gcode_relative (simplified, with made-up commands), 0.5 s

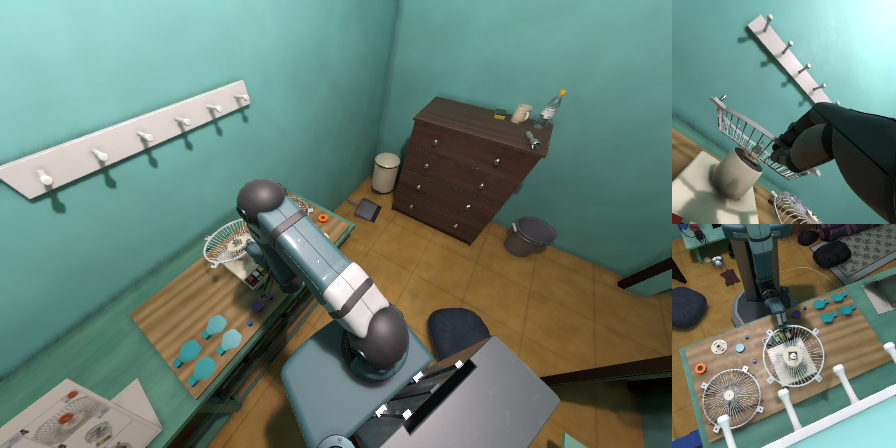R 576 154 950, 76 20 -62, 60 16 79, 0, tips 16 40 124, 20 52 126, 4 53 125. Base. Camera 5 132 1666, 54 -35 -77, -54 -84 0

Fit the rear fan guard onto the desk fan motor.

G91 G1 X-6.9 Y0.0 Z-25.1 A-3.3 B12.0 C-0.2 S0.0
